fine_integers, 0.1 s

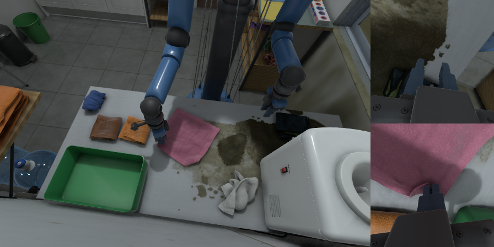R 550 -258 798, 18 10 -98, 86 47 20, 3. L 352 209 857, 5 1 -100, -96 -26 -5, 28. Base. Camera 824 -121 1540, -45 -5 -89, -15 99 2
54992,-25757,79782,15469,26032,2692,253,35165,20943,85683,-24612,18881,-540,2785,0,0,0

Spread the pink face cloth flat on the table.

55737,-27387,78736,16097,25525,2627,1,35163,20945,85681,-24612,18881,-536,2785,-1,11,2
